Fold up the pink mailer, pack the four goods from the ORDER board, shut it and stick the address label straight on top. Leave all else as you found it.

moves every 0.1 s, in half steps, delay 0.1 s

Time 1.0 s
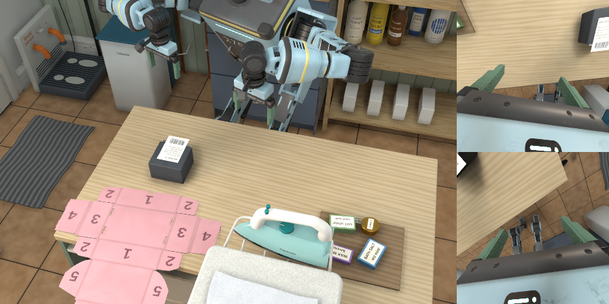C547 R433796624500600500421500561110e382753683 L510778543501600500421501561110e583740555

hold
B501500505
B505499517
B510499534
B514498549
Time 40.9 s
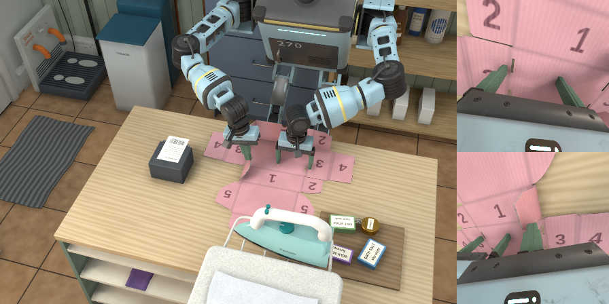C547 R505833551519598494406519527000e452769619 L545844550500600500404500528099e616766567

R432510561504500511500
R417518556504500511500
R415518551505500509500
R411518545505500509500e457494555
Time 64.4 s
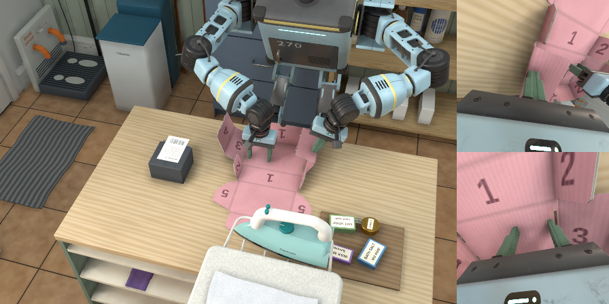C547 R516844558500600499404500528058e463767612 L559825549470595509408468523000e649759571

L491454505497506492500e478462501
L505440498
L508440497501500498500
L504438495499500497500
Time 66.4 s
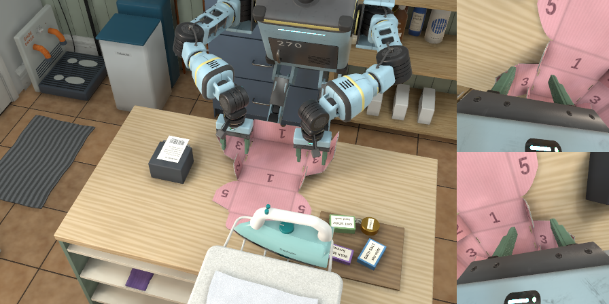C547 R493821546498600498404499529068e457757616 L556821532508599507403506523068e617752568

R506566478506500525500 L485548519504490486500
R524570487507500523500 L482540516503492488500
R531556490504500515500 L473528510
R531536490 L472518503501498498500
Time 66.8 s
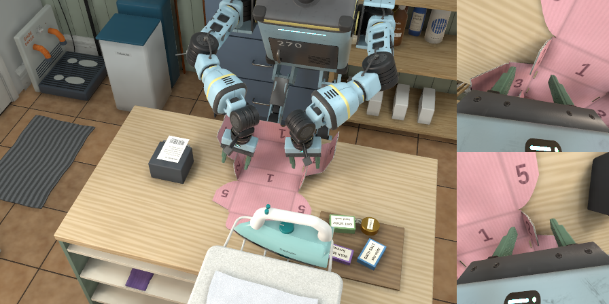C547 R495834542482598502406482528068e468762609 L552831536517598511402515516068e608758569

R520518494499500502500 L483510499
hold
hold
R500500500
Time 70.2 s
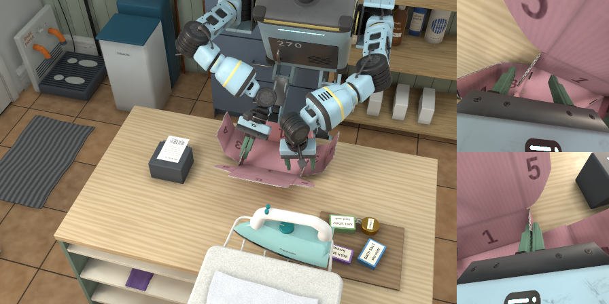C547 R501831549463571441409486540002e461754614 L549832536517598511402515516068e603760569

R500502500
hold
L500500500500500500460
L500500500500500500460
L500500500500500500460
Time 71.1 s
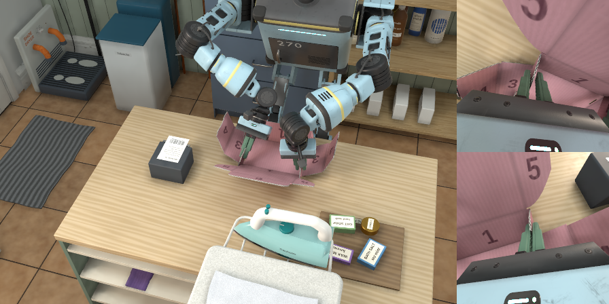C547 R501832549462571440410486540002e461755614 L549832536517598511402515516005e603760569

hold
hold
hold
R497500501499500502540
R497500501499500502540
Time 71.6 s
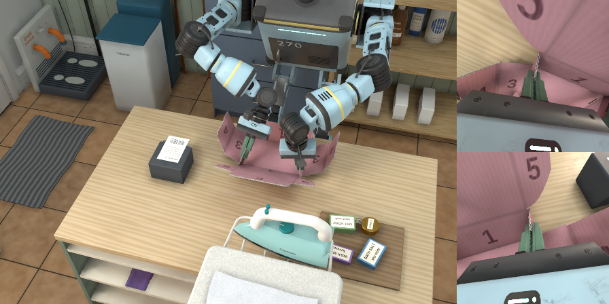C547 R501832549463571440409486540002e461755614 L549832536517598511402515516002e603760569

R500498500500500500540
R503498499500500500540
R501498498500500500540
R500500500500500500540
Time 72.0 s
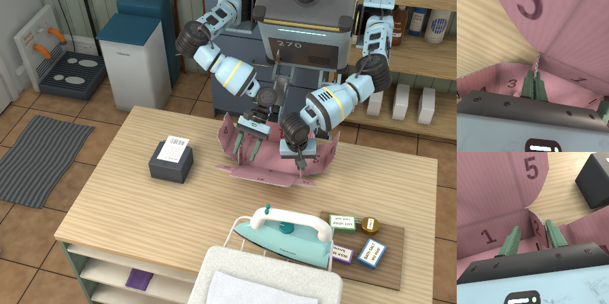C547 R501831549463571440409486540059e461754614 L549832536517598512402515516002e603760569

R500500500498500499540
R500500500500500500527
hold
hold
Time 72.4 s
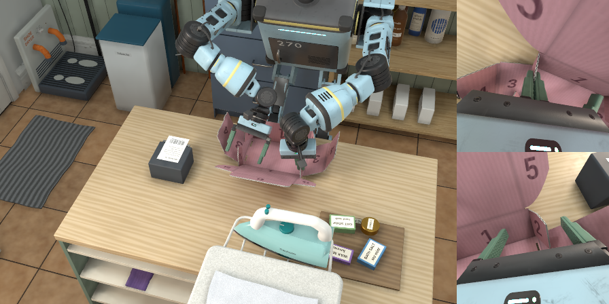C547 R501832549463571440409486540108e461754614 L549832536517598512402515516002e603760569

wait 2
R506478501
R516438503
R518420508502504496500
R509432515509508491500
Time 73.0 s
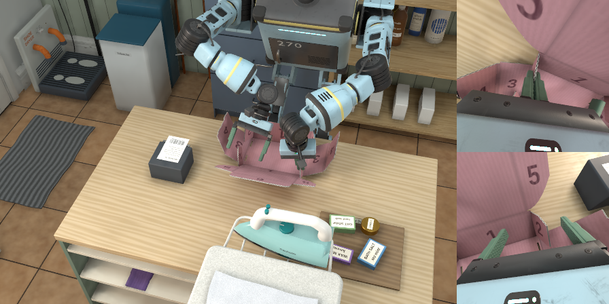C547 R503826549463571440409486540108e461751614 L549832536517598512402515516002e603760569

R499452522516512483500 L500500500495500502500
R493466525519516478500 L501500503489500504500
R489472528522518477500 L503500503487500505500
R488474530522516477500 L502500505485500504500
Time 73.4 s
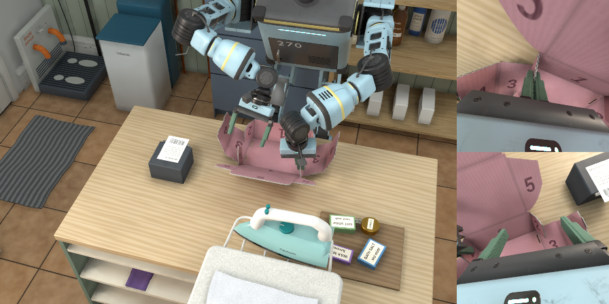C547 R503814553466580451412491546108e458744618 L549832536516598508402514516002e605759569

R488474530522516477500 L502502505485500504500
R484476530522518477500 L502502505485500504500
R480478533522518477500 L502502505485500504500
R477480536519518478500 L502500505485500504500
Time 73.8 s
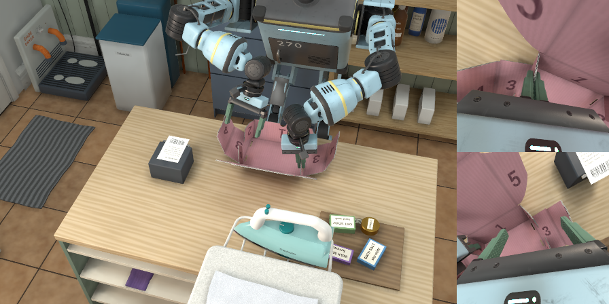C547 R500808560476592469418498556108e452743623 L549832538513599498402513514002e610756569

R469486539516522479500e464498534 L502500505484500506500
R457492540511526481500 L502502505484500506500
R449498543508530482500 L502504505485498504500e510482502
R443502547508530482500 L502502505485500504500
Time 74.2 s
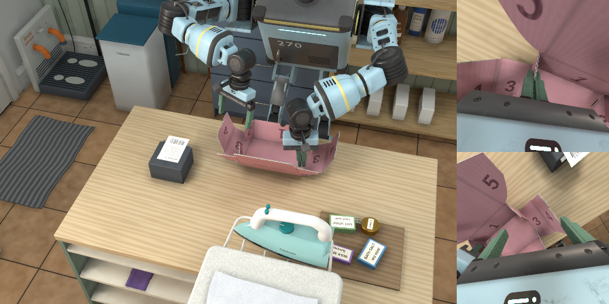C547 R493805568487598483428503569108e444743631 L550832539509599487401511513002e614753569

R441504548508530482500 L502500505485500504500
R440504549508530484500 L502502505485500504500
R438504549508530484500 L502502505485500504500
R439504547508530482500e462514568 L502504505485500504500
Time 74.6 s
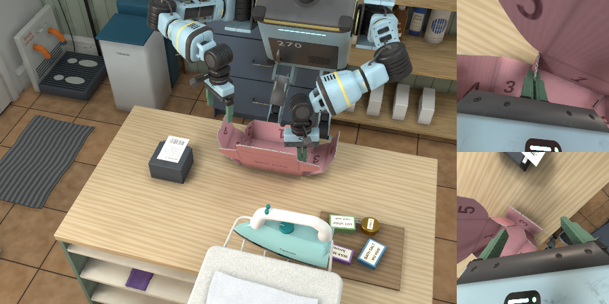C547 R480805578498600491447507584108e432748644 L550832540506597476401509512002e616750569

R448510542507530481500 L503502503489500504500
R464516536506530483500 L501500503495500502500
R483526527506530483500 L500500500
R504534515505532485500
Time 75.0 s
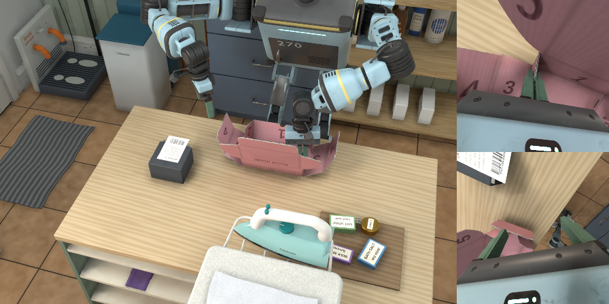C547 R469807587510599495468508595108e425752658 L551833541504595469401507511002e618748569

R518542508505532485500
R527546504503530484500
R530548501501530483500
R530548501501530483500
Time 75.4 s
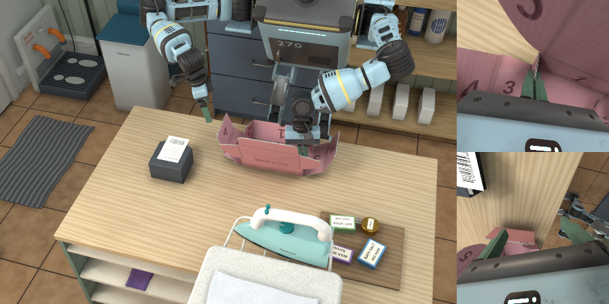C547 R472816590521598495493507599108e423757661 L551833541504595470401507511002e618748569

R532550502504532482500
R532550502504532482500e497514501
R530548501501532483500e498514504
R529546498501530483500
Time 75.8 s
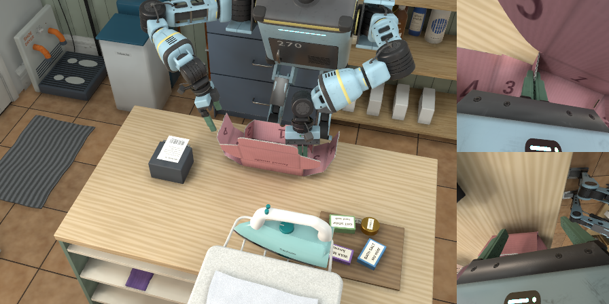C547 R479827590532594491517504598108e422761661 L550833541504595470401507511002e618748569

R522536499501522487500
R511518501501512494500
hold
hold
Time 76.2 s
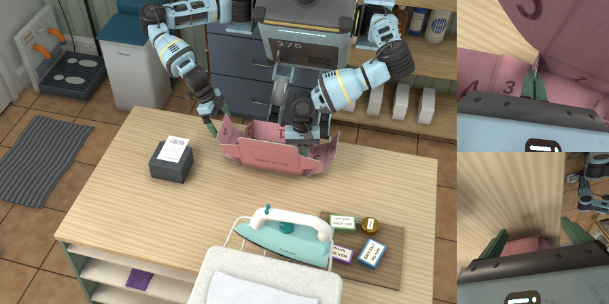C547 R483834590538591486534500594108e422765662 L550833541504595470401507511002e618748569

hold
R520498490497498503500
R538494480491496505500
R545488479486498507500
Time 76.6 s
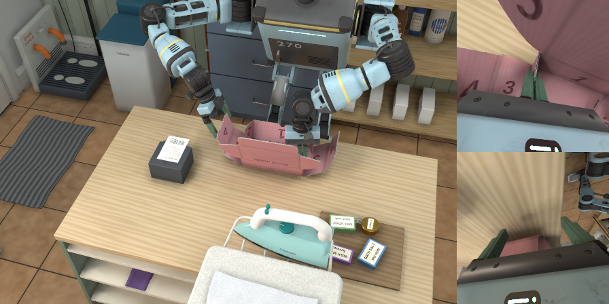C547 R485834589538591485534502594108e422765661 L550833541504595470401507511002e618748569

R541482482482504510500
R542480484481506513500
R542480484483506514500 L500502500496500500500
R545484483483508514500 L501504503486500502500
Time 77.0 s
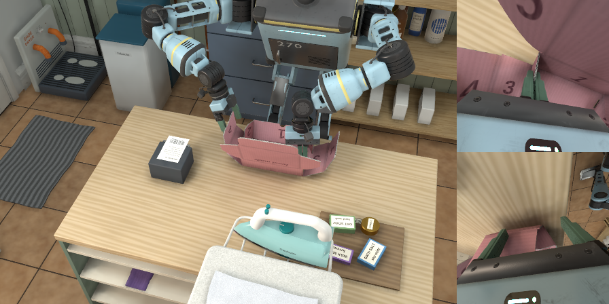C547 R496830585529591472534518592108e425762652 L551833541504595469401507511002e618748569

R547490484483508512500 L503506508475500506500
R547494484486508511500e529488447 L503508512470500508500
R542498484489506510500 L503510512469500510500
R527500488492504507500 L504512511469500510500e488496501
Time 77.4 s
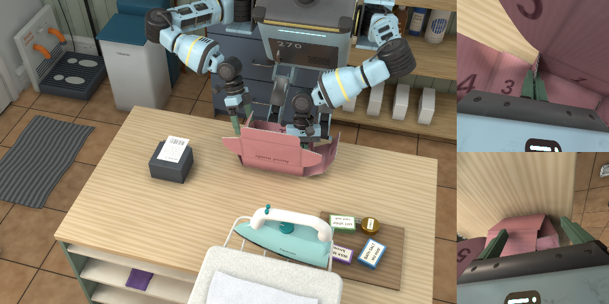C547 R505828582520590461537530588108e430760644 L551834543500589455401505510002e618747570

L504512511472502507500
L504508506483512499500
R499504502 L506506501493522490500
L507504499498518490500
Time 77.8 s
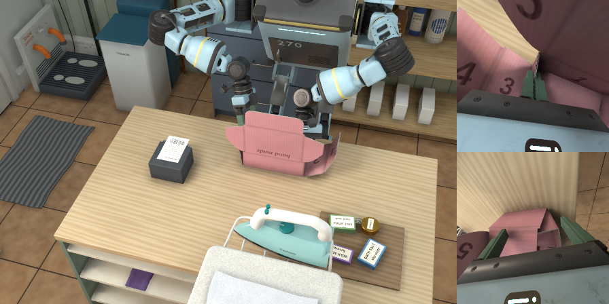C547 R508828581516589457538535586108e432759640 L552835545494578438401502512002e617746570

L504504500
L503504499500500491500
hold
hold
